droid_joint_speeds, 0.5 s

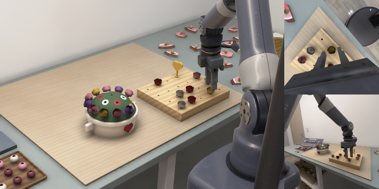R joints 32 45 85 -8 51 91, 448 -274 86, -7 -9 -99, -88 47 2, 40. Torso joints 530. Base. Camera -461 935 881, 63 -60 -50, -68 -74 3

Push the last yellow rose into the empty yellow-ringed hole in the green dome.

[-0.01, 0.08, 0.04, -0.06, -0.13, 0.07, 0.64, 0.000, 0.000, 0.000, 0.000]
